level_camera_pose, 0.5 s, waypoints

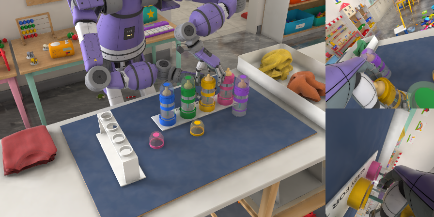R 155 767 1153, 48 27 -83, 87 -1 50, 51, tips 15 13 124, 24 79 125, 6 80 125, -10 42 56. L 160 696 1147, 0 100 -1, -95 0 31, 68, tips 15 -5 124, 24 -88 126, 6 -88 125, -10 -40 66. Base. Camera 841, -2 58 81, 100 4 0
R539692538548527417587499550051t500500500i500500500m500500500r500500500 L540674537500600499405500531068t500500500i500500500m500500500r500500500 B500500500

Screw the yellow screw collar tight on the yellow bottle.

R539692538548527417587499550036t502527495i499486498m499487497r500500501 L540675536500600500405500533038t500486500i500513500m500514500
